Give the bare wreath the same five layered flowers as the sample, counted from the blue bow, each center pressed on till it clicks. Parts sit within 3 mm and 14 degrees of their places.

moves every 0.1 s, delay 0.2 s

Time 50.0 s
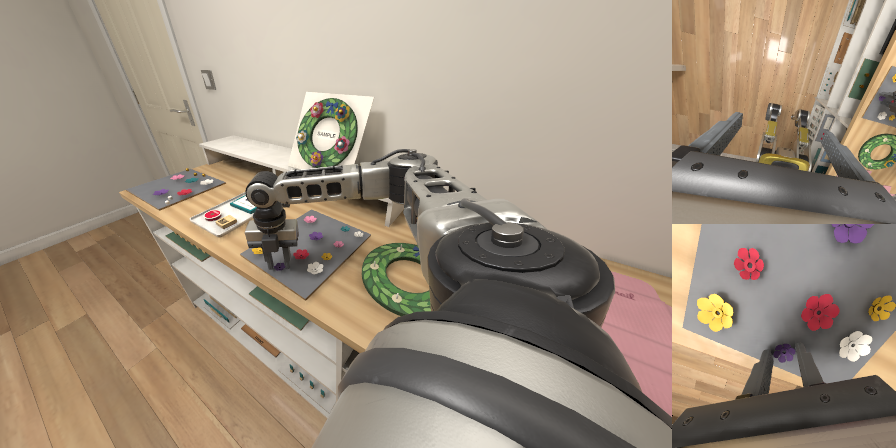C535 R463608357500600500600500505032e534544350 L412516256500600500556500583110e422474186 E444535

R500500500500500500497
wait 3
R501489500
R504478500
R519474501500502500500
R536478501500505500500
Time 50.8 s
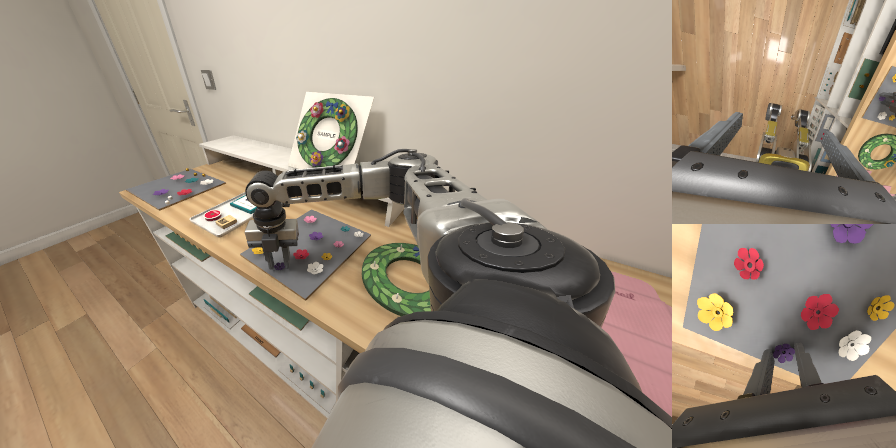C535 R463606357500600500600500505029e535544350 L412516256500600500556500583110e422474186 E444535

R548486501500507500500
R552493501500509500500
R554497502500510500500
R554497502499511500500
R553497501499511500500
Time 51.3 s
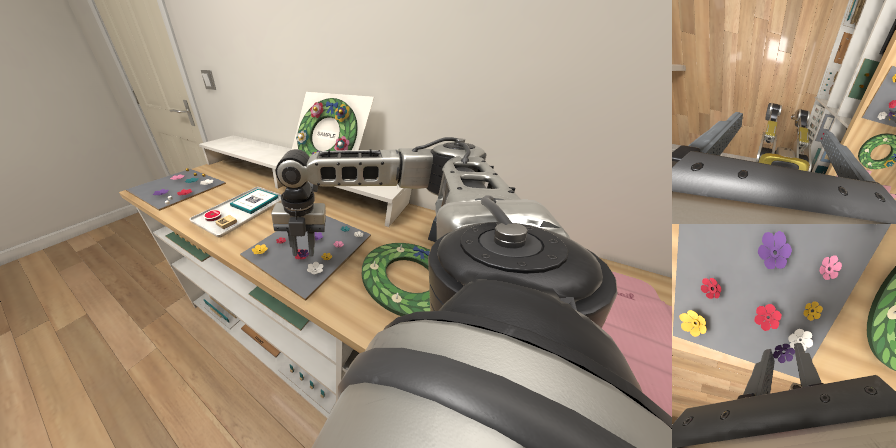C535 R485596358499600500600501493029e559537345 L412516256500600500556500583110e422474186 E444535

R553498501500511500500
R553498501500511499500e540489469
R554498502500511499500e535492467
R553498502499511500500
R553498501499512500500
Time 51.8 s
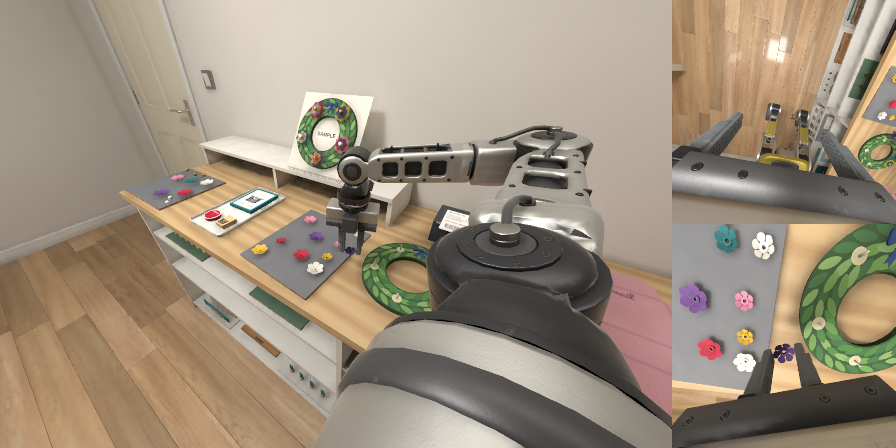C535 R514595359499600500596501473029e582530328 L412516256500600500556500583110e422474186 E444535

R553498501500512499500
R554497502500511499500
R554498502500510500500e519496464
R553500502500509500500
R551503501500508500500
